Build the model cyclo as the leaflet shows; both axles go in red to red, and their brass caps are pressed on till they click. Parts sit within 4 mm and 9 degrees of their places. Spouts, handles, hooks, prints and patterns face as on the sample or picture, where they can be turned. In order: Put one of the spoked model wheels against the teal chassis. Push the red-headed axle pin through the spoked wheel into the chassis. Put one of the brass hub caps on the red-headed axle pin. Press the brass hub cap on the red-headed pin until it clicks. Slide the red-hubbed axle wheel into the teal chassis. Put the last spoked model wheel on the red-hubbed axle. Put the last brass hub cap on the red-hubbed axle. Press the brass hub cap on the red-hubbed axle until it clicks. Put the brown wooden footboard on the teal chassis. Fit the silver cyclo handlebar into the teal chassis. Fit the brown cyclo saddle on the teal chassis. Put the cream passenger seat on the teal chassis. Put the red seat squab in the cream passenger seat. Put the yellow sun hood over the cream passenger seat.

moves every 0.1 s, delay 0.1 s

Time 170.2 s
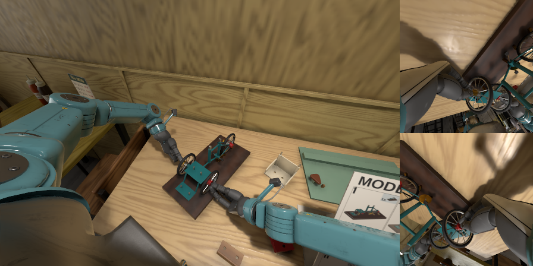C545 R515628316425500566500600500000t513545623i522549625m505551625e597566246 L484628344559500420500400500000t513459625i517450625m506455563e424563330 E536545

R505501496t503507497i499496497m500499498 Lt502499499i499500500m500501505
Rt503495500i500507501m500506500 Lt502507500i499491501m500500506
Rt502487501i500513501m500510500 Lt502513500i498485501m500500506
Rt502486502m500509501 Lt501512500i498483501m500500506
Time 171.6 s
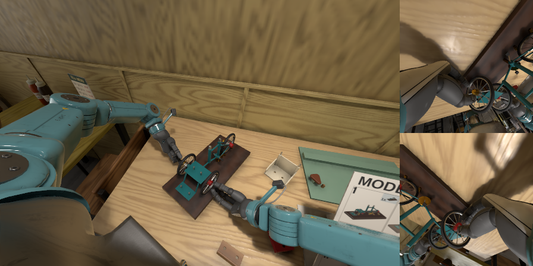C545 R516628315425500566500600500016t515531625i521562625m504562625e599566244 L484628344559500419500400500013t515473625i516433626m506456574e424563329 E536545

L507499494
L504500496
hold
L500500500
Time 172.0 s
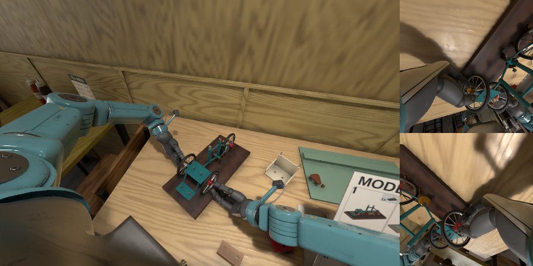C545 R516628315425500566500600500016t515531625i521562625m504562625e599566244 L486627341559500419500400500013t515473625i516433626m506456574e423562329 E536545

Lt500496500i500504500
Lt500494500i500507500
hold
Lt500495500i500507500
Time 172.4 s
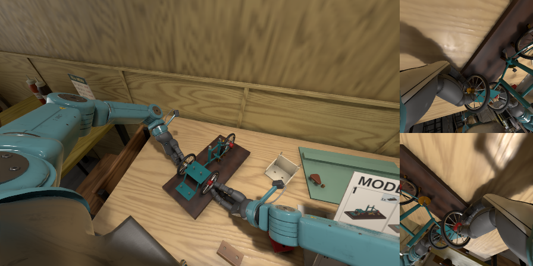C545 R516628315425500566500600500016t515531625i521562625m504562625e599566244 L486627341559500420500400500007t515469625i516438626m506456574e423562329 E536545

Lt500495500i501507500
Lt500499500i500504499
Lt501493497i502509496m500501499
Lt501485495i502515494m500500497
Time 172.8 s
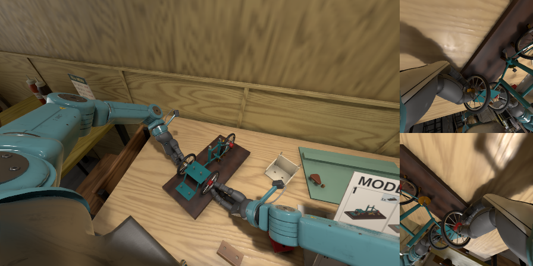C545 R516628315425500566500600500016t515531625i521562625m504562625e599566244 L486627341559500419500400500004t515468625i516441627m506456574e423562329 E536545

Lt502481493i504519492
L499500500i503518493m500500497
L498500501m500500497
L498500502m500500497
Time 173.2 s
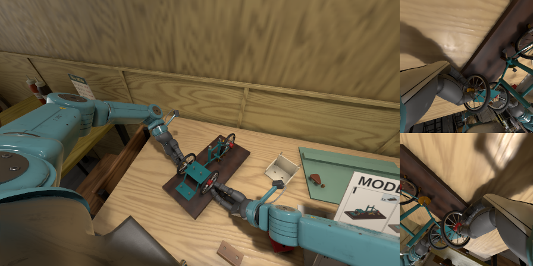C545 R516628315425500566500600500016t515531625i521562625m504562625e599566244 L486627341559500419500400500002t515466624i517442626m506456571e423562329 E536545

L497500503m500500497
L497500503
Lm500500497
hold
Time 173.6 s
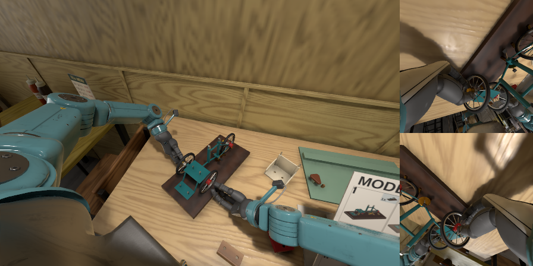C545 R516628315425500566500600500016t515531625i521562625m504562625e599566244 L486627342559500419500400500002t515466624i516442626m506456568e424563329 E536545

L498500501
Lm500500497
hold
L499500501
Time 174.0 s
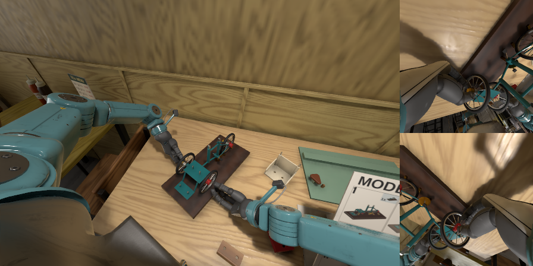C545 R516628315425500566500600500016t515531625i521562625m504562625e599566244 L486627342559500419500400500002t515466624i516442626m506456565e423563329 E536545

Lt502486496i503514495m500499499
L500500500t501495499i501505499m500500501
L501500499t500501500i500499500
Lt500501500i499499500
Lt500502500i499499500
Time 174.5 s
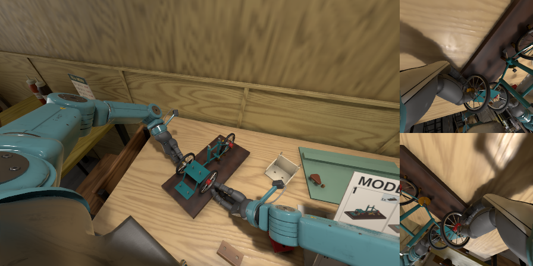C545 R516628315425500566500600500016t515531625i521562625m504562625e599566244 L486627342559500419500400500003t515467624i516441626m507456564e424562329 E536545

Lt500502500i499498500
Lt500503499i500497499
Lt500502500i500497499
Lt500501500i500498500
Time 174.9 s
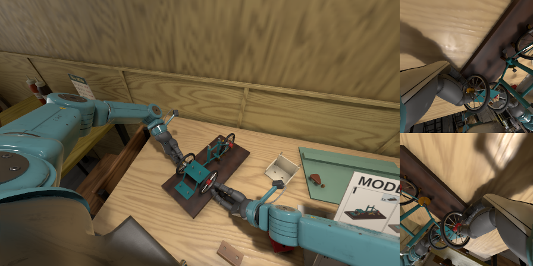C545 R516628315425500566500600500016t515531625i521562625m504562625e599566244 L486627342559500420500400500007t515469624i515438626m507456565e423562329 E536545

Lm500500502
R501499499 L499500501m500502504
R505499495 L496500505m500502505
R509499491 L493500510m500502504
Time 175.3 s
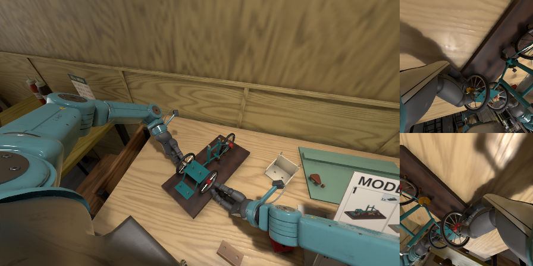C545 R516628315425500566500600500016t515531625i521562625m504562625e599566244 L486627342559500419500400500009t515470624i515436626m507456566e423562329 E536545

R513499487e513501484 L489500515m500500502e510500504
R516498485 L486500519m500500502
R514498486 L487500518m500500502
R510499490 L490500514m500500502
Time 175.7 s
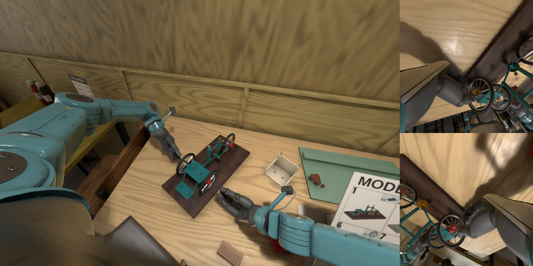C545 R522627310425500566500600500016t515531625i521562625m504562625e604566238 L481628348559500420500400500008t515470624i515436626m507458570e428563331 E536545

R505499495 L494500508m500500502
R501499498 Lm500499502
hold
hold
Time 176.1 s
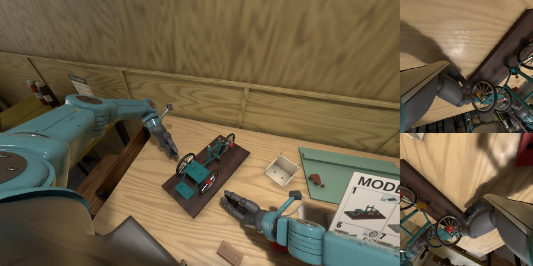C545 R524627307425500566500600500016t515531625i521562625m504562625e607566236 L478628352559500419500400500008t515470624i515436626m507458573e431565331 E536545

Lm499499501
hold
R500495500
R500487500
R500481500
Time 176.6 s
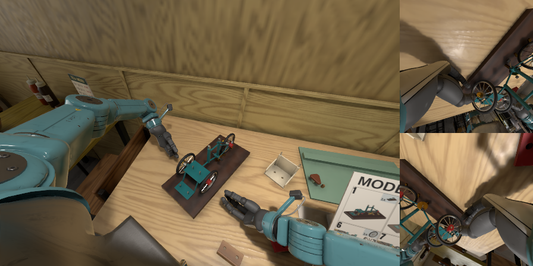C545 R524625307425500566500600500016t515531625i521562625m504562625e607565236 L479628352559500419500400500009t515470624i515436626m506457574e431565331 E536545

R500480500
R500485500
R500493500
hold
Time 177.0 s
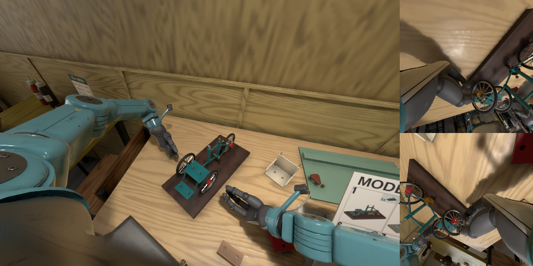C545 R524618307425500566500600500016t515531625i521562625m504562625e609559237 L479628352559500419500400500009t515470624i515436626m506457574e431565331 E536545

R500500500
hold
Rt500499500i500502501m500501500
Rt499490501i501513503m500507501
Rt499475502i501526503m500522503
Rt500463500i502537499m501533502
Rt501467497m502532500
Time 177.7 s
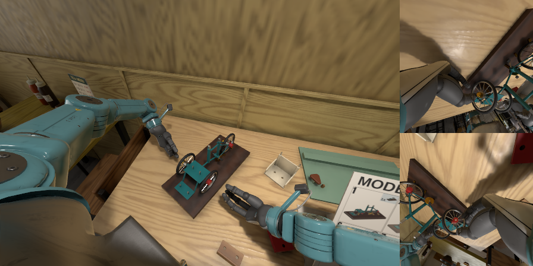C545 R524618307425500566500600500035t514522626i522575628m504570627e609559237 L479628352559500419500400500009t515470624i515436626m506457574e431565331 E536545

Rt501478496i501518496m502525497
hold
hold
hold
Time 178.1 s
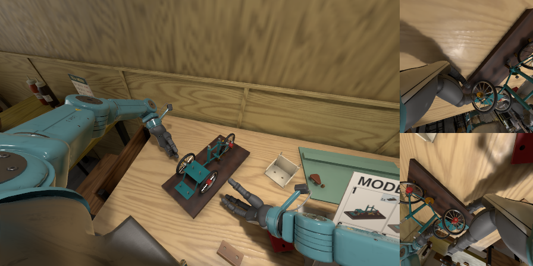C545 R524618307425500566500600500096t515489623i524604625m506604626e609559237 L479628352559500419500400500009t515470624i515436626m506457574e431565331 E536545

E492501
E472504
E450507
E443508
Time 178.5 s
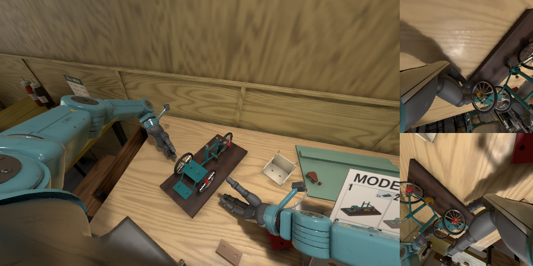C545 R522618308422500563500600500096t515488623i524605624m506606626e608559241 L474627351562500422500400500009t515470624i515436626m506457574e427565329 E534545

E457506
hold
hold
hold
